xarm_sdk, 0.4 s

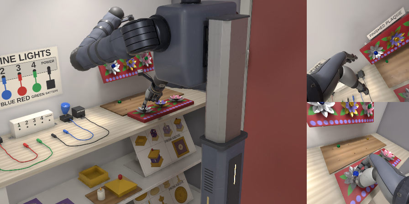R 446 -117 64, 38 28 -88, 59 -80 0, 8, tips 16 30 124, 16 61 127, 7 44 67, -10 42 60, -21 40 54. L 590 -17 314, 0 0 -100, -100 0 0, 96, tips 15 12 123, 21 -106 124, 4 -106 125, -13 -107 122, -28 -104 102. Base. Camera -789 971 683, 69 -64 -35, -69 -73 -2
right.set_servo_cartesian([446.5, -117.5, 63.5, 179.9, -27.9, 36.5])
right.set_gripper_position(70)
right.move_thumb(15.9, 29.6, 124.1)
right.move_index(15.5, 60.8, 126.5)
right.move_middle(6.6, 44.3, 67.3)
right.move_ring(-10.1, 41.7, 59.6)
right.move_little(-21.1, 40.1, 53.9)
left.set_servo_cartesian([590.4, -17.1, 314.3, 180.0, 0.0, -90.0])
left.set_gripper_position(850)
left.move_thumb(15.0, 12.0, 123.1)
left.move_index(21.1, -105.6, 124.2)
left.move_middle(4.0, -106.2, 125.3)
left.move_ring(-12.6, -106.9, 121.5)
left.move_little(-28.1, -104.4, 102.2)
base.move(0.0, 0.0, 0.0)

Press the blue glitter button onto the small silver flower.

right.set_servo_cartesian([446.9, -117.7, 57.7, 179.9, -27.9, 36.5])
right.set_gripper_position(0)
right.move_thumb(16.3, 35.6, 122.6)
right.move_index(16.4, 54.4, 124.9)
right.move_middle(6.5, 43.9, 66.6)
right.move_ring(-10.2, 41.7, 59.6)
right.move_little(-20.7, 40.1, 54.1)
